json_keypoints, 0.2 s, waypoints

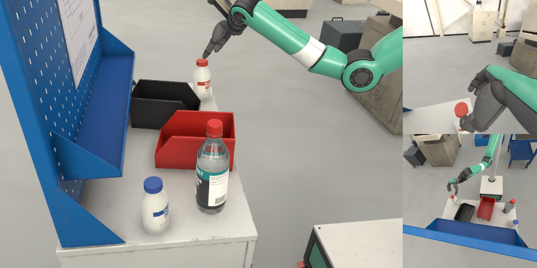R 722 -425 202, 47 -24 -85, -46 -89 0, 68, tips 21 14 153, 30 102 155, 6 102 155. Camera 905 718 631, -11 -82 -57, -99 12 2
{"arm": {"points": [665.8, -395.2, 303.3, 742.2, -385.6, 201.4, 702.1, -463.5, 201.7], "thumb": [21.1, 13.9, 153.1], "index": [29.7, 102.0, 154.5], "middle": [5.9, 102.1, 154.5]}}

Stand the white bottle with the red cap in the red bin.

{"arm": {"points": [669.3, -397.5, 296.1, 743.8, -391.6, 194.2, 707.6, -461.9, 194.4], "thumb": [21.1, 19.9, 153.2], "index": [29.8, 97.0, 154.5], "middle": [5.9, 97.1, 154.5]}}
